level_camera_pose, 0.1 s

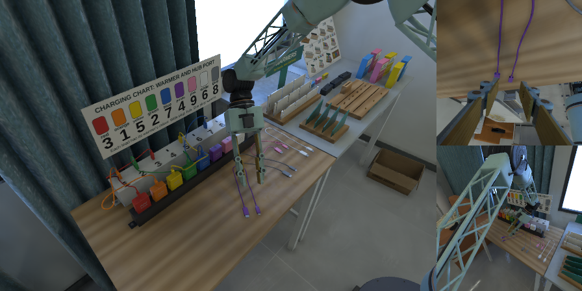R 101 661 573, 12 73 -67, 98 3 21, 46. Camera 744, -1 66 75, 100 2 0
R525665393512573433598503521046

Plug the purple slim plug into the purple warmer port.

R526668393512572432598500518046
